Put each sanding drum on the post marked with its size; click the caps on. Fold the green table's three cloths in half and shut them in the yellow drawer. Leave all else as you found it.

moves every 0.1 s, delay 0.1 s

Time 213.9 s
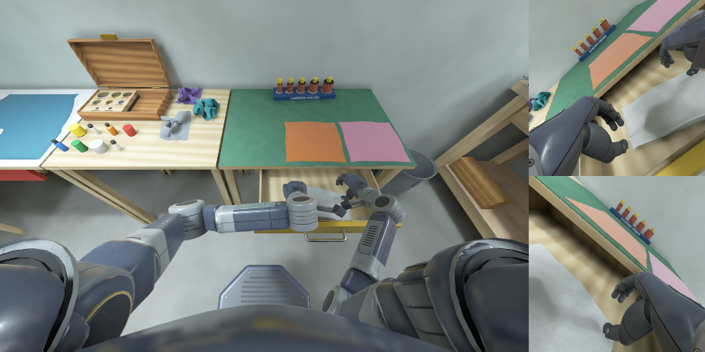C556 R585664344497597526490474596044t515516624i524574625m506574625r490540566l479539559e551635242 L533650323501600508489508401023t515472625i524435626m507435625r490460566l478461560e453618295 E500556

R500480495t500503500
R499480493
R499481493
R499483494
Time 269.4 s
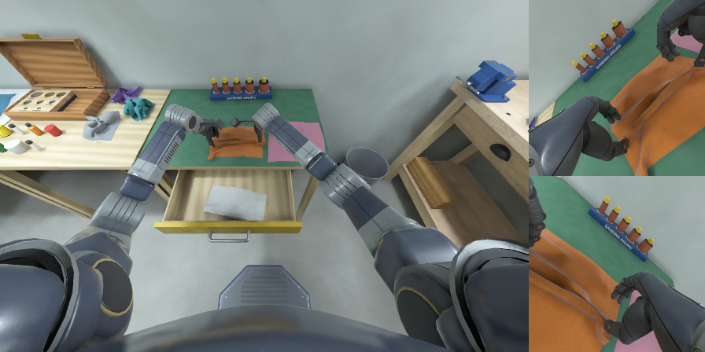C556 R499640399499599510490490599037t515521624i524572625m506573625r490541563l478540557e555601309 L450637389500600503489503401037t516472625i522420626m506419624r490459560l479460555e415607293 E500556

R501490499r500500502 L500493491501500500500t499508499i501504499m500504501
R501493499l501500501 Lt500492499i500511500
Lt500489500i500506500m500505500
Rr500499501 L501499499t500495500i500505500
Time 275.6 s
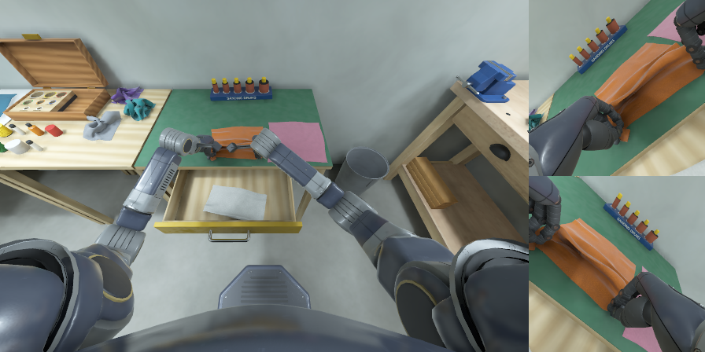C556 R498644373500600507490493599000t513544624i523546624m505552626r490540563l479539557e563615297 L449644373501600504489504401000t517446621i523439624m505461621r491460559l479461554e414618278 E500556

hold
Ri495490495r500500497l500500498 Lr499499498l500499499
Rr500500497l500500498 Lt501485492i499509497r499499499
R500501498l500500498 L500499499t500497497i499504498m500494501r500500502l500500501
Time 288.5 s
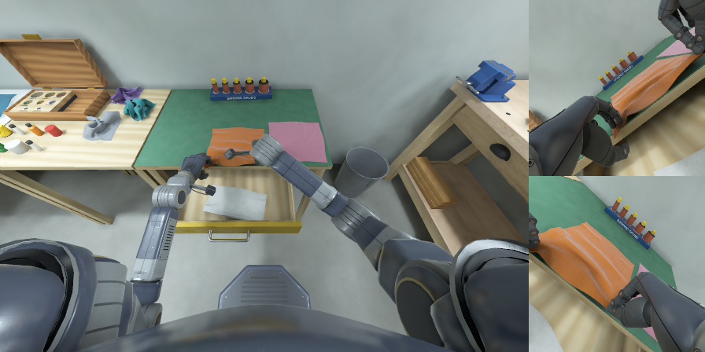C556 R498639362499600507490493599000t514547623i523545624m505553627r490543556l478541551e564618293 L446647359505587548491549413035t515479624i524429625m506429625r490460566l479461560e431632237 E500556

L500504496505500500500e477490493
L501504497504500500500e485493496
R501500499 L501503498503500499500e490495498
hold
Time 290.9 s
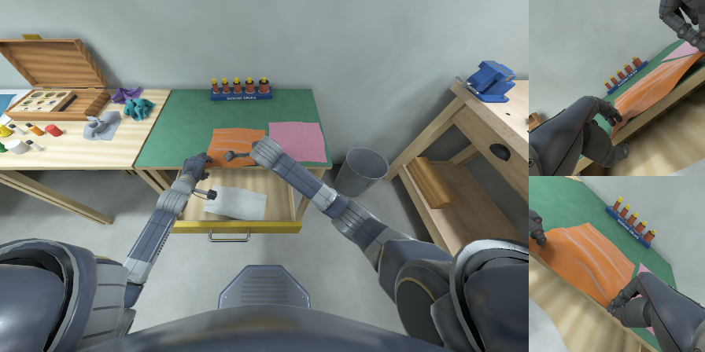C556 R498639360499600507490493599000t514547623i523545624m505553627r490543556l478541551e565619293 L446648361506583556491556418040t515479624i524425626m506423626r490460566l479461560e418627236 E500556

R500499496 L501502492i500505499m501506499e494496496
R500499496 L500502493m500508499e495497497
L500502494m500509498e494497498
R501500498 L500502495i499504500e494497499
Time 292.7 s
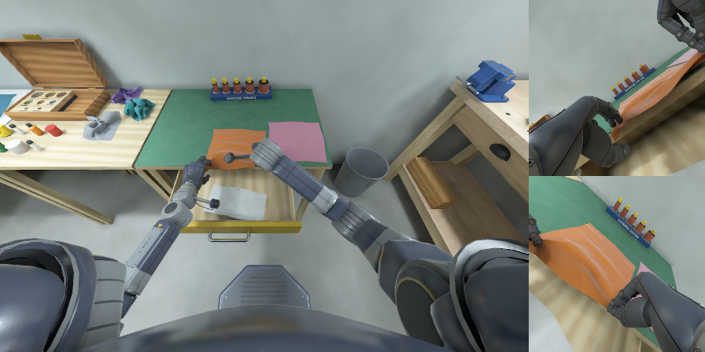C556 R498639358499600507490493599000t514547623i523545624m505553627r490543556l478541551e565620292 L447649358505574568494568427036t515479624i524429625m506427625r490460566l479461560e414624232 E500556

L500504499i499501500
hold
Lm500510497
Lt500495500i500505500m500504499
L500502500500500500500m500501500e500500501
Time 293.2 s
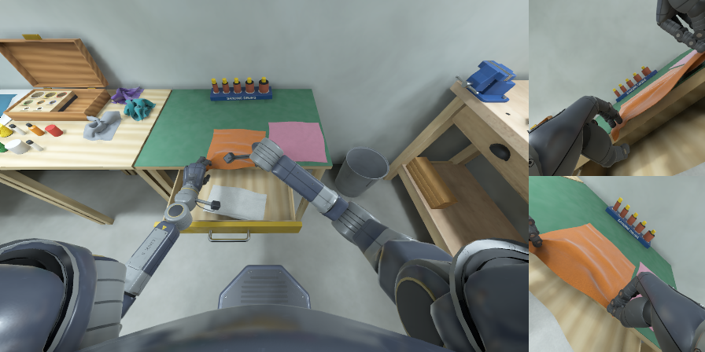C556 R498639358499600507490493599000t514547623i523545624m505553627r490543556l478541551e565620292 L447649358505572569495570428036t515479624i523429625m506428626r490460566l479461560e413624232 E500556

L500501501501500500500t500495500m500501500e499500502
L500500501t500495500i501500500e495498504
L500499501t500496500i500499500e491496506
Lt500496500i500499500e490495506
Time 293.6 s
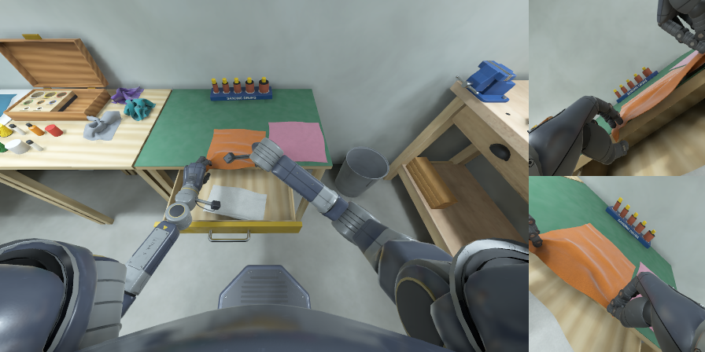C556 R498639358499600507490493599000t514547623i523545624m505553627r490543556l478541551e565620292 L447648359505571570495570429028t515473624i524431625m506429625r490460566l479461560e412623233 E500556

L501498500t500496500
L501496499t500496500e490494505
L501496499t500496500e487492507
L500496499499500500500t500496500e486491509
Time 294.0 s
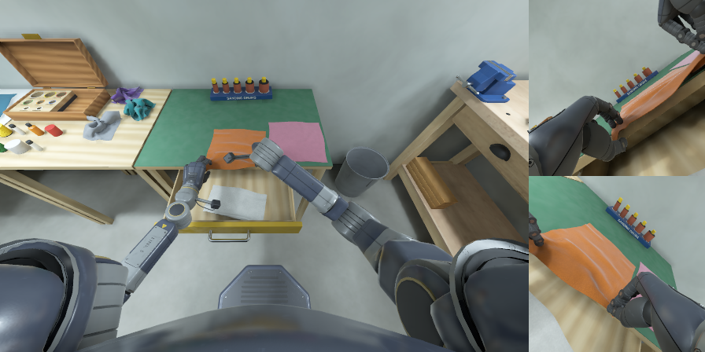C556 R498639358499600507490493599000t514547623i523545624m505553627r490543556l478541551e565620292 L447648359505571570495570429024t515468625i524430625m506429625r490460566l479461560e408621235 E500556

L500496499498500500500t500496500e486491509
L501495499498500501500t499496500
L501495500498500501500t499496500
L501496500498500500500t500496500
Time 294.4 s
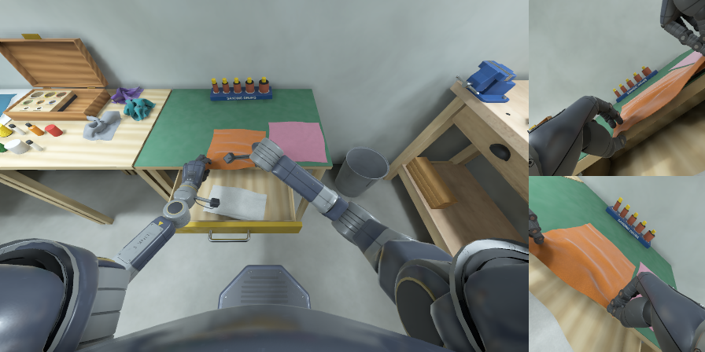C556 R498639358499600507490493599000t514547623i523545624m505553627r490543556l478541551e565620292 L447646359505573568494568427019t515463625i524430625m506429625r490460566l479461560e402617238 E500556

L501496500498500500500t500496500
L501496499498500500500t500496500
L501497499498500500500t500494500
L501498499498500501500
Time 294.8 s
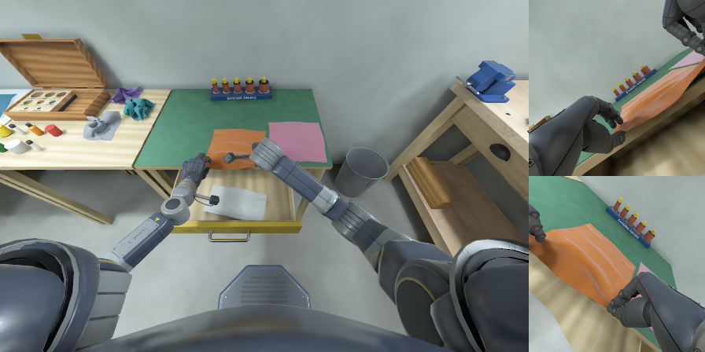C556 R498639358499600507490493599000t514547623i523545624m505553627r490543556l478541551e565620292 L447645359505575566495566425014t515459625i524430625m506429625r490460566l479461560e398614242 E500556

L501498499498500500500
L501498500499500500500t500498498i500502499m500502499
Lt501489496i499508499m500508498r500500498l500500498
L500499499t500499500i500504500m500505500r499500500l500501500
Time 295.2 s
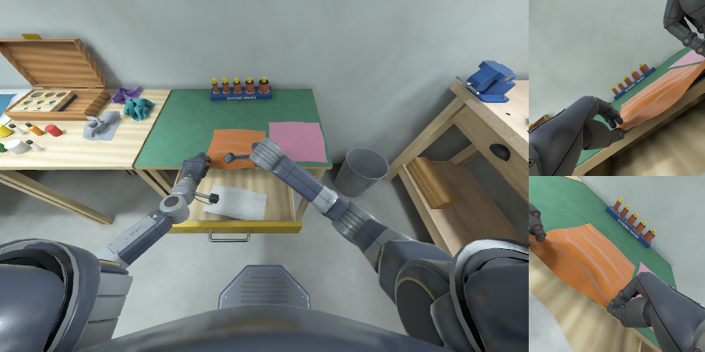C556 R498639358499600507490493599000t514547623i523545624m505553627r490543556l478541551e565620292 L447644359505577564494564423009t515454624i524431625m506429625r490460566l479461560e396611244 E500556

Lt500502502i500503501m500503501
Li501504501m500503501r500500501l500500501
Lt500501500i500505500m500505500
Li500506500m500505500
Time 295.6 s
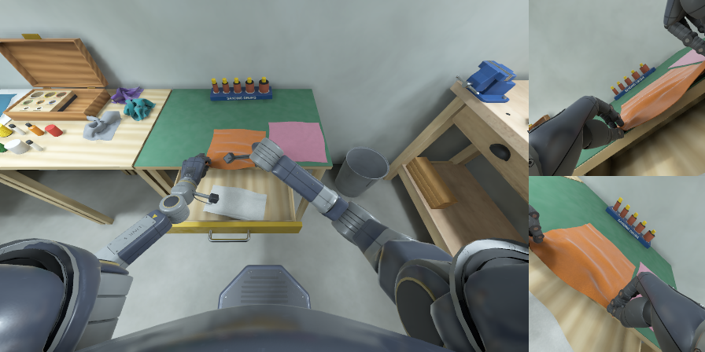C556 R498639358499600507490493599000t514547623i523545624m505553627r490543556l478541551e565620292 L447644359505577564494564423003t515453625i524436626m506435625r490460566l478461560e396611244 E500556

Li500507500m500505500
Lm500505500
Li500508499m500505500
Li499509499m500506500
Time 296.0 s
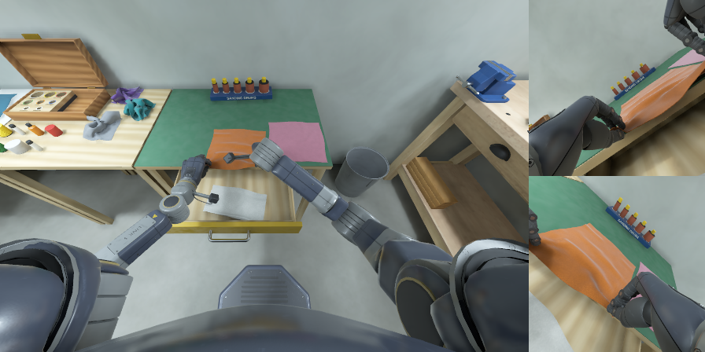C556 R498639358499600507490493599000t514547623i523545624m505553627r490543556l478541551e565620292 L447644359505577564494564423000t515455625i524442627m506441626r490460566l478461560e396611244 E500556

Lm500506499
Lt500500499i499509498m500507499
Li499505499m500507499
Lm500507499
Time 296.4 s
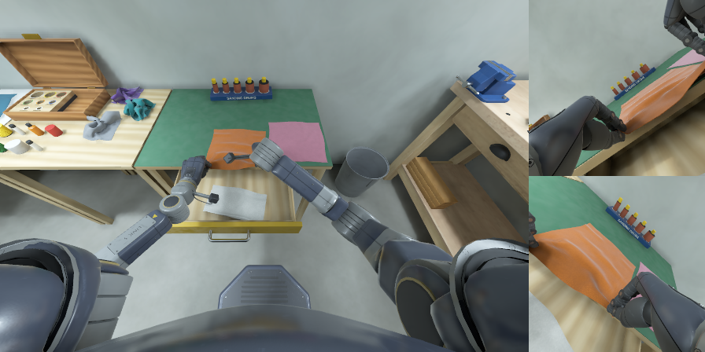C556 R498639358499600507490493599000t514547623i523545624m505553627r490543556l478541551e565620292 L447644359505577564494564423000t515459626i525447626m506445626r490460566l478461560e396611244 E500556

Lt501494498i498504499m500503498
Lt502485495i498508497m500506496r500500498l501500498
Lt503477491i496512495m499509494r500500497
Lt503473488i496513494m499511493l501500497
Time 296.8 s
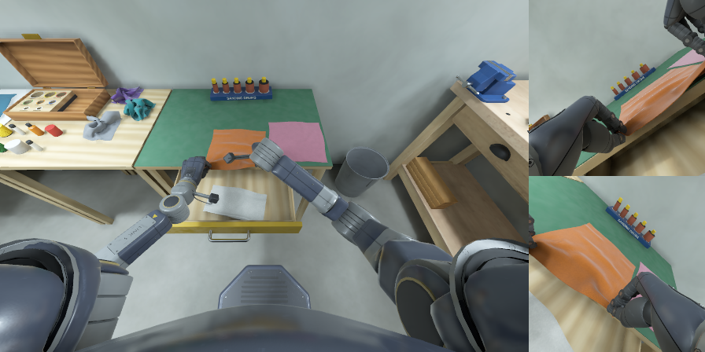C556 R498639358499600507490493599000t514547623i523545624m505553627r490543556l478541551e565620292 L447644359505577564494564423000t515461625i524450626m507448626r490460566l479461559e396611244 E500556

Lr500500497
Lm498511494r500500497l501500497
Li495509496r500500497
L501500499r500500497l500500498
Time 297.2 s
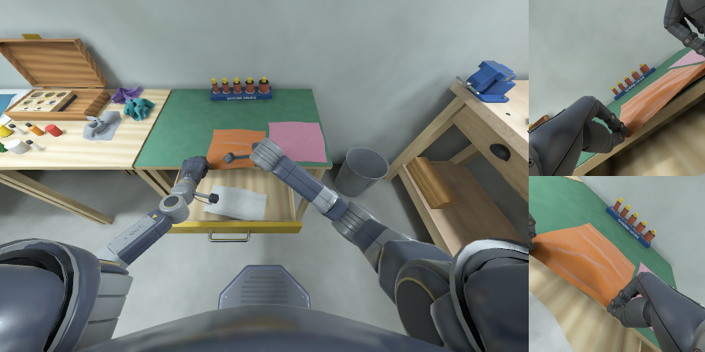C556 R498639358499600507490493599000t514547623i523545624m505553627r490543556l478541551e565620292 L447644359505577564494564423000t514459625i526453625m508448625r490460562l479461556e396611244 E500556

Lr500500497l500500498
Ll500500498
Li497511495r500499498l500499498
Le503503498
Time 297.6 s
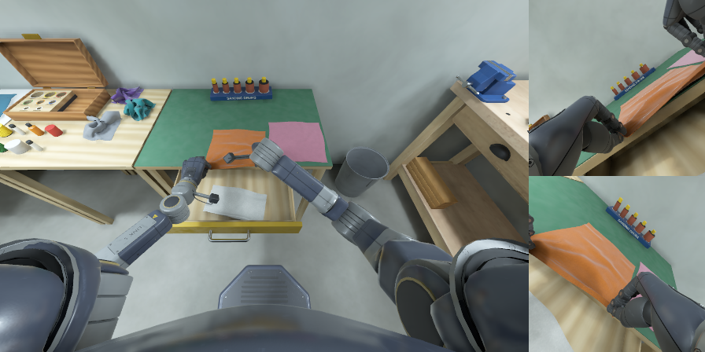C556 R498639358499600507490493599000t514547623i523545624m505553627r490543556l478541551e565620292 L447644359505577564494564423000t512458624i523452625m505449625r490460559l479461553e396612244 E500556

Lr499499498e512511491
Lr499499499l500499499e519517487
Le521518487
Lr500499499l500499499e521516488
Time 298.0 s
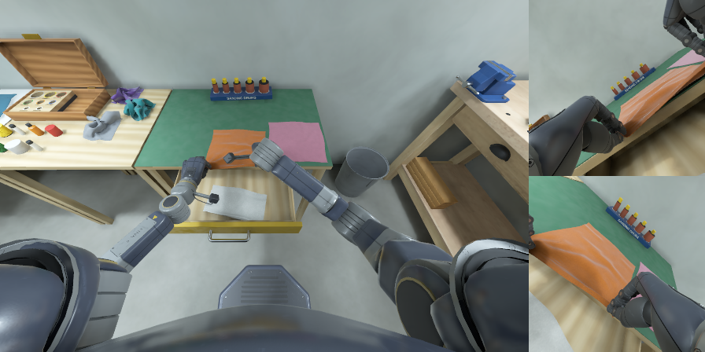C556 R498639358499600507490493599000t514547623i523545624m505553627r490543556l478541551e565620292 L447644359505577564494564423000t512458624i523452625m505449625r490459557l479460552e401616240 E500556

L500499499499500500500r500498499e516511493
R501498500501500500500 L499497500497500500500
R501496500502500500500 L500494501495501501500
R501493500503500500500 L499491501494501501500
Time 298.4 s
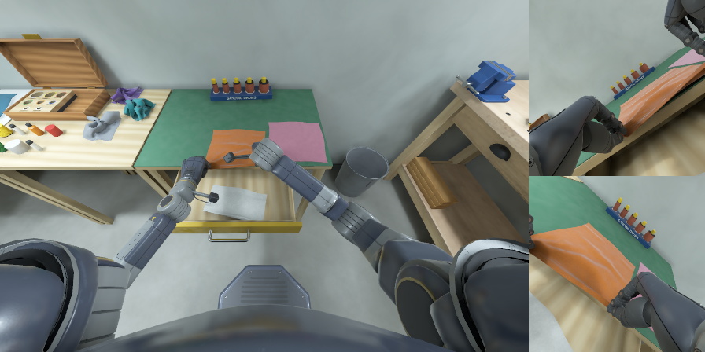C556 R498639358499600507490493599000t514547623i523545624m505553627r490543556l478541551e565620292 L447644359505578562494562422000t512458624i523452625m505449625r490457556l478459551e405619238 E500556

R501491500503500500500 L499487502494500501500
R502489501502500500500 L500483502494500501500
R502486501502500500500 L500481502494501500500
R502484501502500500500 L499479502494501500500
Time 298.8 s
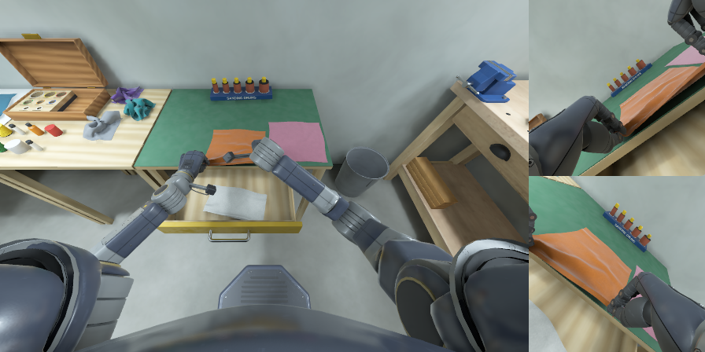C556 R499635359499599511490489599000t514547623i523545624m505553627r490543556l478541551e565619292 L447639360504584554493555417000t512458624i523452625m505449625r490457556l478459551e394610247 E500556

R502484501503500500500 L500478503494501501500
R502484501 L500478503494501501500
R502482502502500501500 L500477502494501501500e485465523
R502480502503500501500 L500476502496500501500e488467520
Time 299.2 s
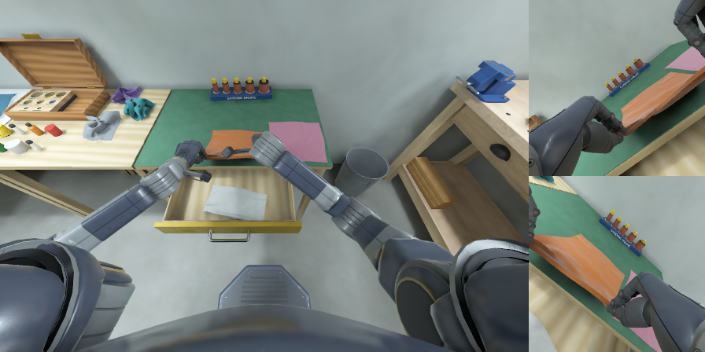C556 R499628360499599514490486598000t514547623i523545624m505553627r490543556l478541551e565617294 L446630361505589546491546412000t512458624i523452625m505449625r490457556l478459551e386596258 E500556

R503478501504501500500 L501474502498500501500
R503474501504501500500e501490511 L501472501498500500500
R502471502504500501500 L500470501498500500500
R503471502504500500500 L501468502498500501500
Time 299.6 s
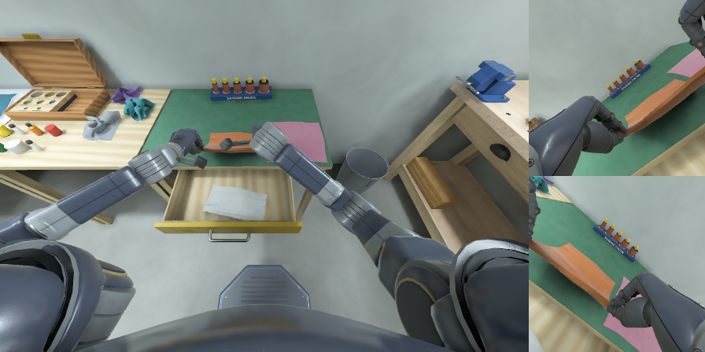C556 R499619361498598520490480598000t514547623i523545624m505553627r490543556l478541551e565614298 L446619362505591541490542410000t512458624i523452625m505449625r490457556l478459551e382583265 E500556

R502470502504500500500 L500468502498500501500
R502471501504500501500 L500470501498500500500e497468508
R502473499504500501500 L500472500498500500500e498469506
R502474498503500500500 L500473498498500501500e499472505
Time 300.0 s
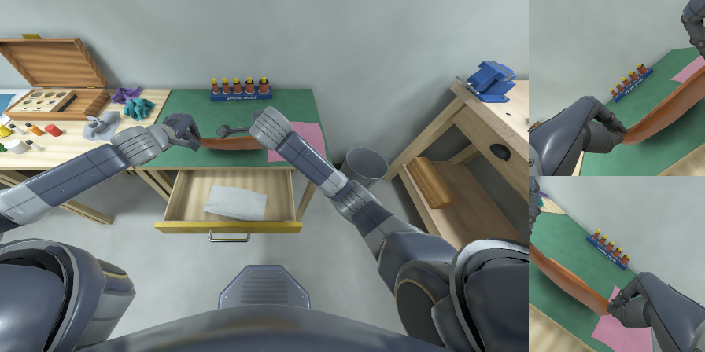C556 R499606362498597526490474596000t514547623i523545624m505553627r490543556l478541551e564609303 L447606363504592538490538408000t512458624i523452625m505449625r490457556l478459551e380570269 E500556

R501474496503500500500e497488512 L500473496e499477502
R501474494e499492507 L500473495499500500500e499478499
R502474491502500500500e496486508 L499474493t505476490e499481497
R501477489502500500500e497488509 L500477490499499500500e499490496
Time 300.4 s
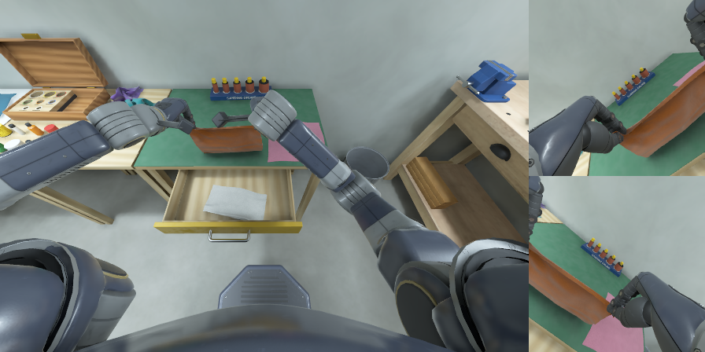C556 R500595361497595530490470595000t514547623i523545624m505553627r490543556l478541551e562604307 L447594362504593536490536407000t512458624i523452625m505449625r490457556l478459551e379558269 E500556

R501480489503500500500 L500480489e500491496
R501485489 L499485489499500501500e499492494
R502491488502501500500 L500490488498500501500
R502496487500501500500 L500496487498500500500
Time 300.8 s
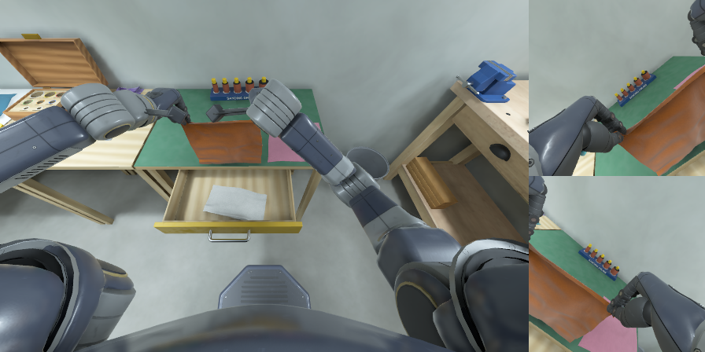C556 R499586357497594533490467594000t514547623i523545624m505553627r490543556l478541551e561600310 L447586357504594535490535407000t512457624i523451625m505448625r490457556l478459551e379554267 E500556

R501500486498500500500 L500500486497500500500
R501503484497500500500 L500503485497500501500
R502505483496500500500 L500505484497500501500
R502506482496500499500 L500507482497500500500e499498490
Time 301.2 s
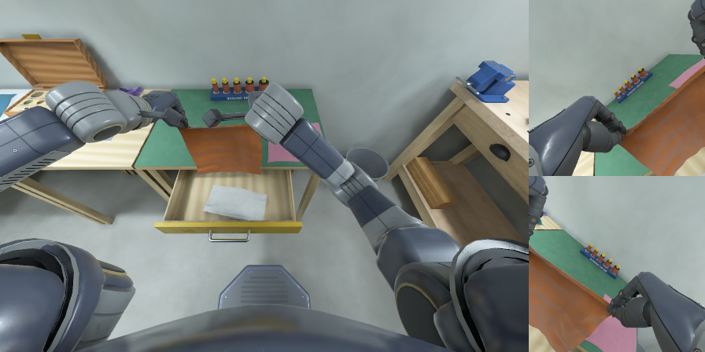C556 R499586351497595531491469594000t514547623i523545624m505553627r490543556l478541551e559600310 L447586352503595531490531406000t512457624i523451625m505448625r490457556l478459551e378552264 E500556

R501507481497500499500 L500507481497500500500
R501508480497500500500e500502499 L500508480497500501500
R501508481497500500500e511491506 L501508481496500501500
R501508482497500500500e523475513 L501508482496500500500
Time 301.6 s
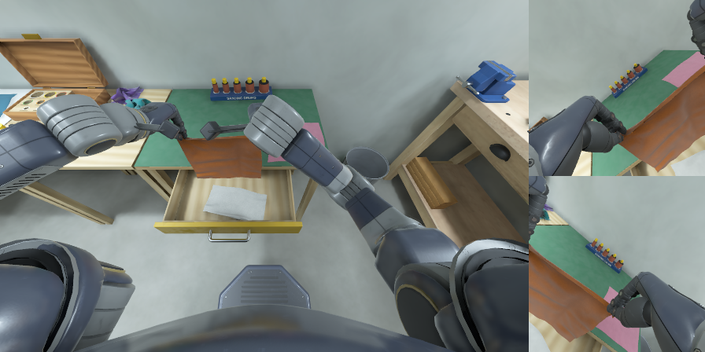C556 R499589343498596527490473596000t514547623i523545624m505553627r490543556l478541551e558602309 L446589344503596526489527404000t512457624i523451625m505448625r490457556l478459551e377552259 E500556

R502508483496500499500e524470514 L501509483497500500500
R502509484496500499500e517475510 L501510483497500501500
R502510483497500500500e512482506 L500510483497500501500
R502512483497500500500e510486504 L500511483497500500500
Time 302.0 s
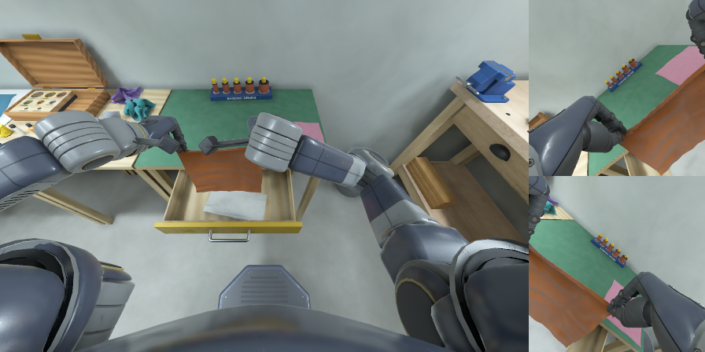C556 R499593336498598522490478597000t514547623i523545624m505553627r490543556l478541551e566591314 L447593336502598522489522403000t512457624i523451625m505448625r490457556l478459551e377553255 E500556

R502513483497500500500e508488503 L501512483497500500500
R501512483497500500500e505490503 L501512483497500501500
R501512484496500500500e503493502 L501512484497500501500
R502511486e501495500 L500511486
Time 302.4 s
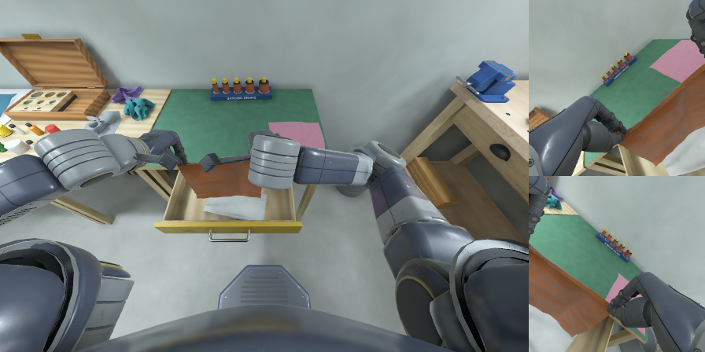C556 R499599328498598518490482598000t514547623i523545624m505553627r490543556l478541551e570586316 L446599329502598517489517402000t512457624i523451625m505448625r490457556l478459551e376554251 E500556

R502510489497500499500e503496501 L500509489498500500500
R501507491497500499500e501498501 L501506492497500500500
R501504494497500500500e500499500 L501504495497500501500
R501502497498500500500 L500502497
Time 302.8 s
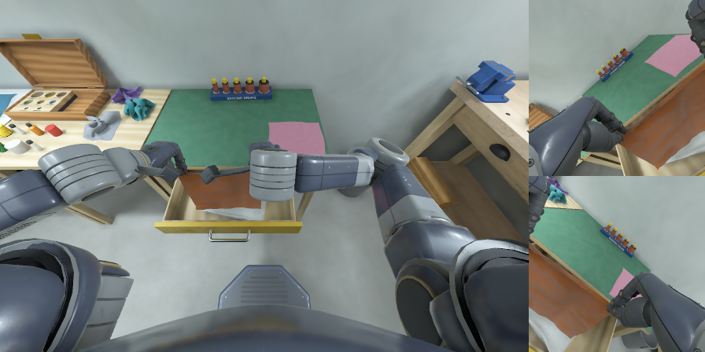C556 R499603324499599514490486598000t514547623i523545624m505553627r490543556l478541551e570585316 L446603324502599514489514402000t512457624i523451625m505448625r490457556l478459551e376556248 E500556

hold
hold
hold
hold
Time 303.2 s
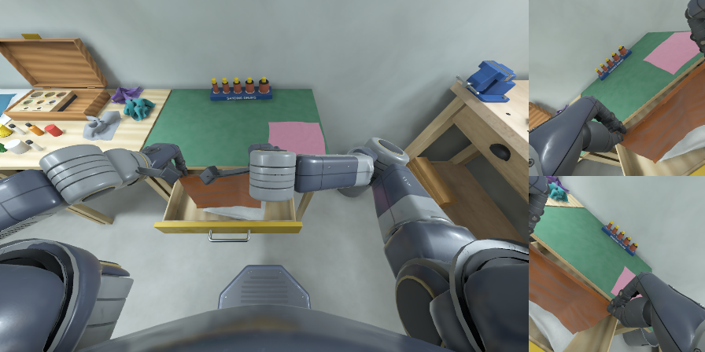C556 R499604323499599512490488599000t514547623i523545624m505553627r490543556l478541551e570585316 L446604323501599512489512401000t512457624i523451625m505448625r490457556l478459551e376555248 E500556

hold
hold
hold
hold
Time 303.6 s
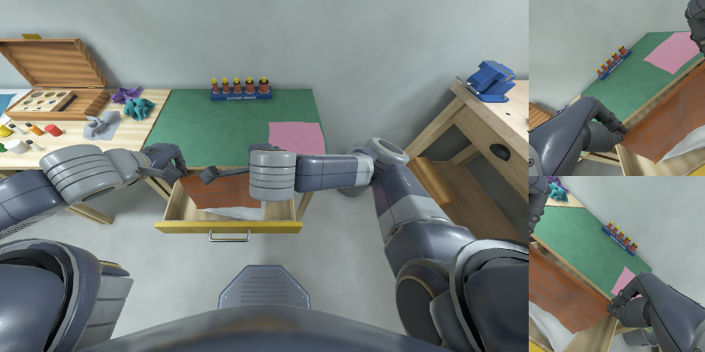C556 R499604323499599512490488599000t514547623i523545624m505553627r490543556l478541551e570585316 L446604323501599512489512401000t512457624i523451625m505448625r490457556l478459551e376555248 E500556

hold
hold
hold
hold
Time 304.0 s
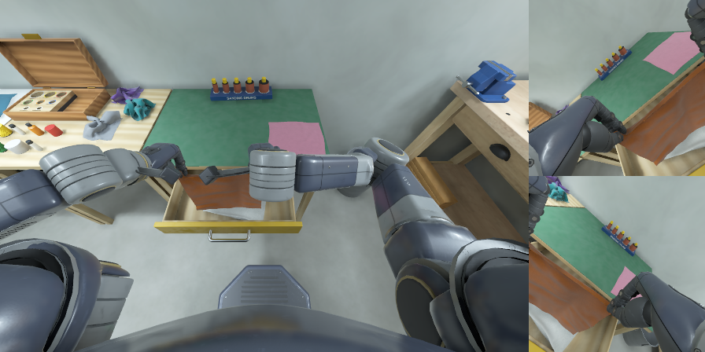C556 R499604323499599512490488599000t514547623i523545624m505553627r490543556l478541551e570585316 L446604323501599512489512401000t512457624i523451625m505448625r490457556l478459551e376555248 E500556

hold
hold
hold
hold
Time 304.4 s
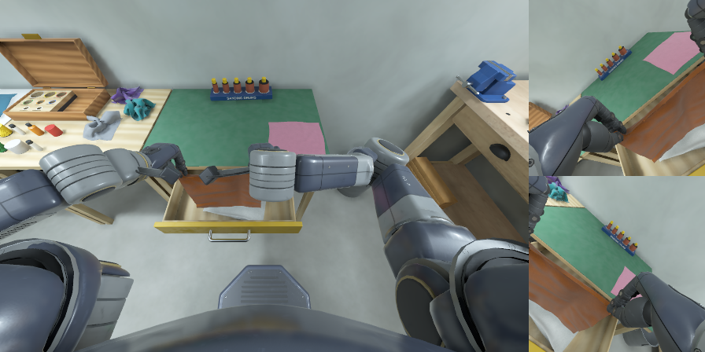C556 R499604323499599512490488599000t514547623i523545624m505553627r490543556l478541551e570585316 L446604323501599512489512401000t512457624i523451625m505448625r490457556l478459551e376555248 E500556

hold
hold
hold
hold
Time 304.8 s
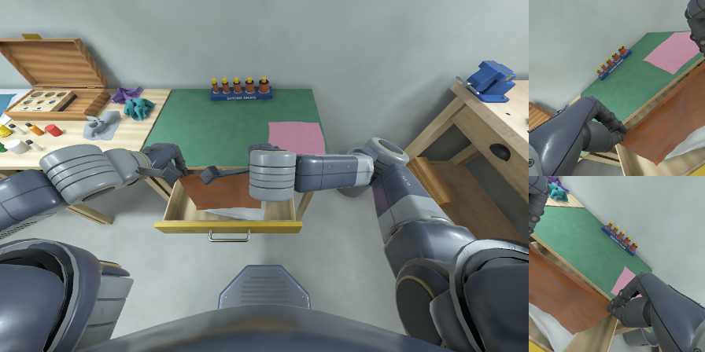C556 R499604323499599512490488599000t514547623i523545624m505553627r490543556l478541551e570585316 L446604323501599512489512401000t512457624i523451625m505448625r490457556l478459551e376555248 E500556

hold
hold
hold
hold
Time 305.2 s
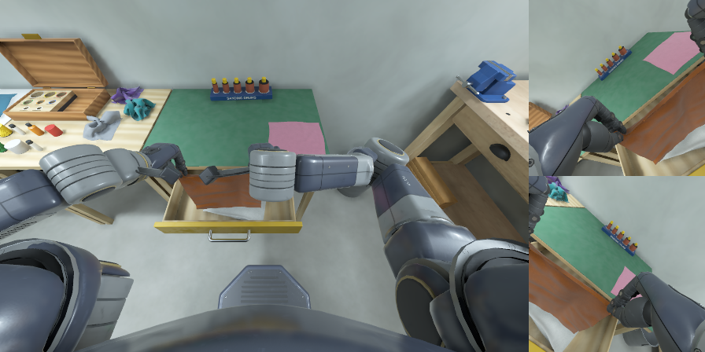C556 R499604323499599512490488599000t514547623i523545624m505553627r490543556l478541551e570585316 L446604323501599512489512401000t512457624i523451625m505448625r490457556l478459551e376555248 E500556

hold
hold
R503501499e504498500 L502501499
R505503499e508496500 L504503499
R508506499e513494499 L506505499
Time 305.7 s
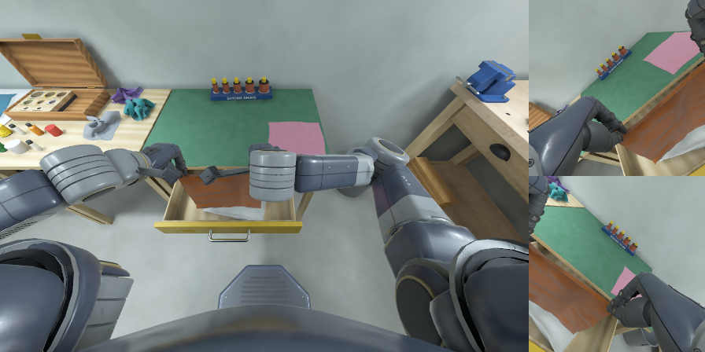C556 R500604323499599512490488599000t514547623i523545624m505553627r490543556l478541551e571584316 L447604323501599512489512401000t512457624i523451625m505448625r490457556l478459551e376555248 E500556

R509508499e514496498 L507507499
R508509498e513497498 L507508499
R507509499e512496498 L505509499
R505509502e511495498 L503509501
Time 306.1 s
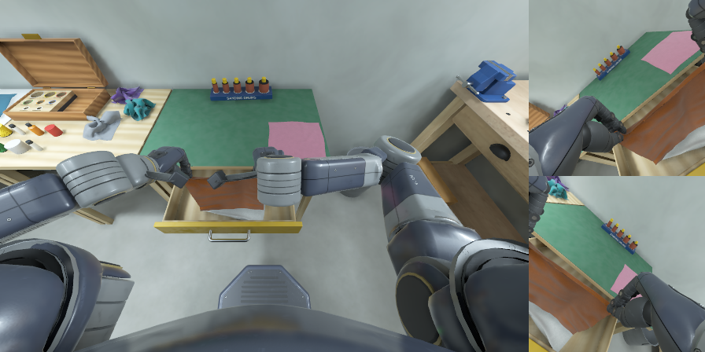C556 R502607323499599512490488599000t514547623i523545624m505553627r490543556l478541551e576582316 L449607323501599512489512401000t512457624i523451625m505448625r490457556l478459551e376558252 E500556

R503509505e509496498 L502509504
R502509508e509498498 L501509508
R502510510e509501497 L500510510
R502511512e509503496 L500511512
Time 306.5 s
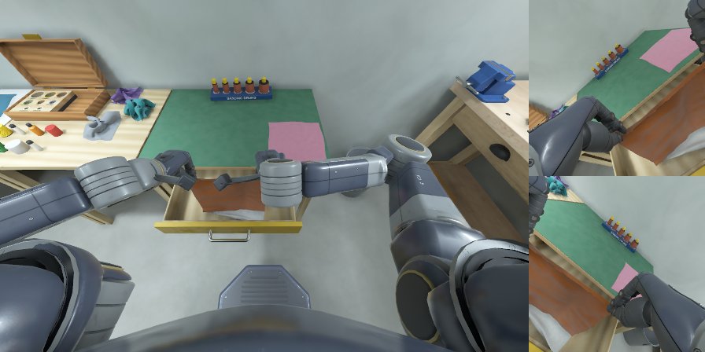C556 R503611325499599512490488599000t514547623i523545624m505553627r490543556l478541551e579581315 L450611325501599512489512401000t512457624i523451625m505448625r490457556l478459551e376561255 E500556

R502512513e509504496 L500511513
R502513514e509503496 L500512515
R502514516 L500514516
R502514518 L500514517
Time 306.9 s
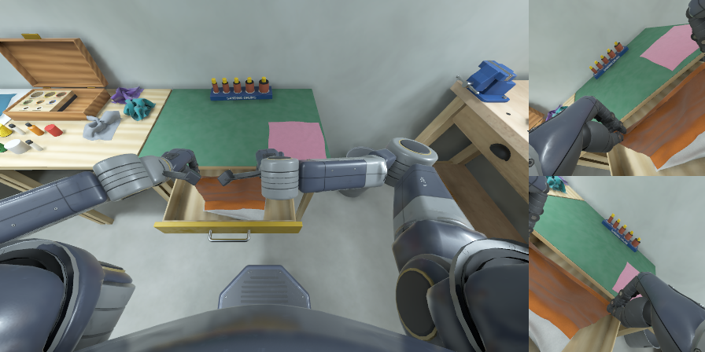C556 R503617330499599512490488599000t514547623i523545624m505553627r490543556l478541551e582582313 L450617331501599512489512401000t512457624i523451625m505448625r490457556l478459551e377565260 E500556

R502515518 L500514518
R502515517e505511494 L500514518
R502514517e504511494 L500514516
R502514517 L499514516
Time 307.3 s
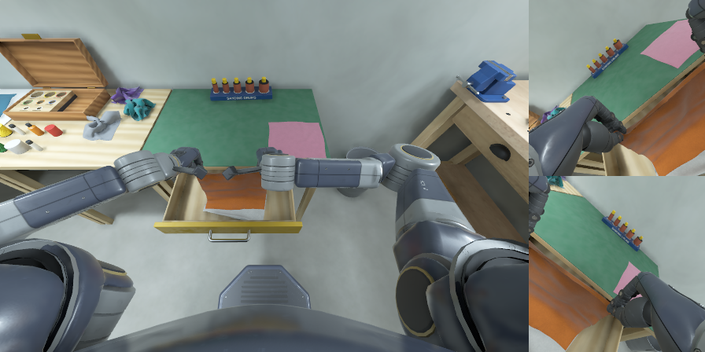C556 R503623338499599512490488599000t514547623i523545624m505553627r490543556l478541551e585585311 L450623338502599512489512401000t512457624i523451625m505448625r490457556l478459551e379570265 E500556

R502514516 L499515516e505507512
R502515517 L499515517e505505513
R502515518 L499515518
R502515518 L499515517
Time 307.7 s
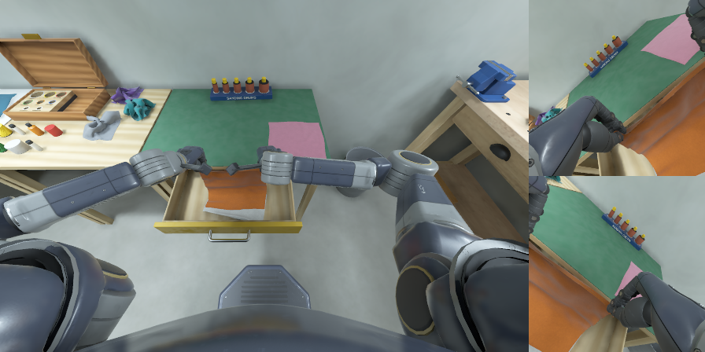C556 R503630345499599512490488599000t514547623i523545624m505553627r490543556l478541551e586588310 L450630346501599512489512401000t512457624i523451625m505448625r490457556l478459551e380573270 E500556

R502515517 L499514516
R502514515 L499513514
R502513512 L499512512
R502511509 L499510509
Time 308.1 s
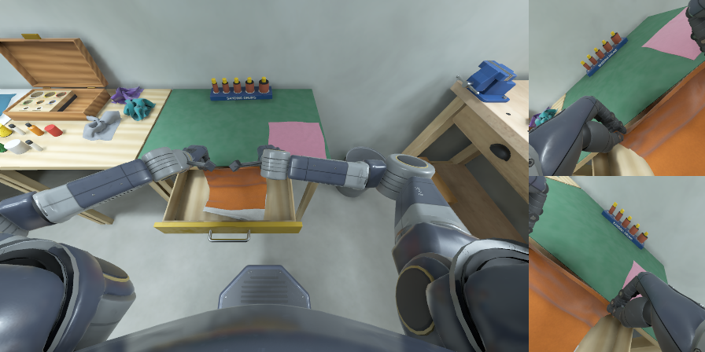C556 R503636353499599512490488599000t514547623i523545624m505553627r490543556l478541551e585590309 L450636353502599512489512401000t512457624i523451625m505448625r490457556l478459551e383577274 E500556

R502508506e499500500 L499509506
R502504503
hold
R502500500500501500500
